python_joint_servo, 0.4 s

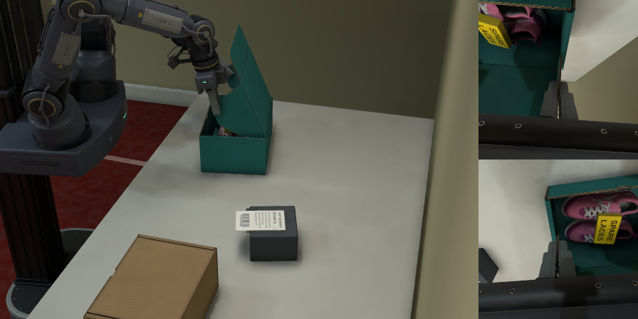R joints -6 28 14 97 -35 56 38, 497 -133 195, 18 0 -98, 2 100 0, 2. L joints -82 59 -81 126 -62 -23 95, 497 101 197, 76 -1 -65, 1 100 -1, 2. Torso joints 491. Base. Camera 776 -1742 1046, -12 84 -53, 99 13 -2
right.servo_j([-0.113, 0.495, 0.238, 1.698, -0.613, 0.984, 0.660])
right.gripper.move(0.002)
left.servo_j([-1.435, 1.038, -1.405, 2.204, -1.090, -0.396, 1.660])
left.gripper.move(0.002)
torso.move(0.491)
base.move(0.000, 0.000, 0.000)

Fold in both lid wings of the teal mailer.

right.servo_j([-0.178, 0.426, 0.153, 1.934, -0.832, 0.699, 0.888])
right.gripper.move(0.000)
left.servo_j([-1.463, 1.447, -1.437, 2.354, -0.520, -0.728, 1.462])
left.gripper.move(0.000)
